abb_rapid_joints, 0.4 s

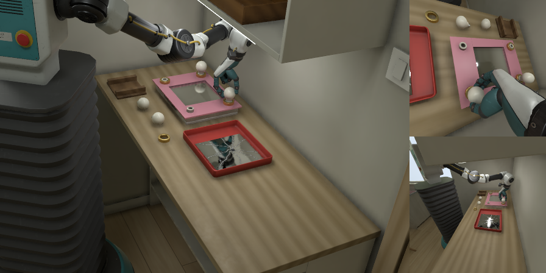R joints 39 36 45 41 -94 -105, 438 -545 88, -7 -37 -93, 15 91 -38, 34, tips 14 23 124, 24 73 125, 5 72 125, -10 40 62, -21 40 56. Torso joints 431. Base. Camera -1297 -668 1033, 83 10 -55, 15 -99 6
MoveAbsJ [39.2,35.7,44.9,40.9,-93.9,-104.6], vmax, fine, tool0;
g_MoveTo 34.5;
Set_thumb [14.3,23.2,123.8];
Set_index [23.7,73.0,125.4];
Set_middle [5.5,72.3,124.9];
Set_ring [-9.6,40.2,62.2];
Set_little [-21.2,39.6,56.1];
Set_torso [430.8];
Set_base [0.0,0.0,0.0];

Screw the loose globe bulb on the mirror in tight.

MoveAbsJ [29.6,38.9,57.3,44.1,-82.9,-48.8], vmax, fine, tool0;
g_MoveTo 19.5;
Set_thumb [18.5,53.4,113.8];
Set_index [21.6,54.0,120.7];
Set_middle [5.5,55.6,118.7];
Set_ring [-9.5,40.7,58.0];
Set_little [-21.1,40.8,53.8];
Set_base [0.1,0.1,0.0];
